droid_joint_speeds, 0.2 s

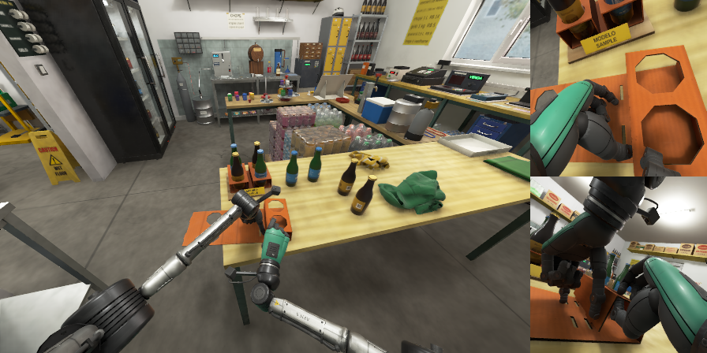R joints 17 15 -65 83 -80 -76 115, 492 -42 59, 86 -12 -50, 46 -26 85, 0, tips 17 39 106, 19 56 105, 6 45 62, -10 43 56, -22 42 51. L joints 37 10 -47 79 14 -75 72, 532 0 27, -11 -32 -94, -91 -36 22, 48, tips 11 -5 125, 15 -91 126, 6 -44 72, -10 -41 65, -21 -39 59. Torso joints 342. Base. Camera 103 -4 593, 79 -3 -61, -4 -100 0

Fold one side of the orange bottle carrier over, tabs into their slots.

[0.00, 0.00, 0.00, 0.00, 0.00, 0.00, 0.00, 1.00, 0.000, 0.000, 0.000, 0.000, 0.000, 0.000, 0.000, 0.000, 0.000, 0.000, 0.000, 0.000, 0.000, 0.000, 0.000, 0.00, 0.00, 0.01, 0.00, 0.01, 0.01, 0.01, 0.47, 0.000, 0.000, 0.000, 0.000, 0.000, 0.000, 0.000, 0.000, 0.006, 0.000, 0.000, 0.000, 0.000, 0.000, 0.000, 0.000, 0.000, 0.000, 0.00]
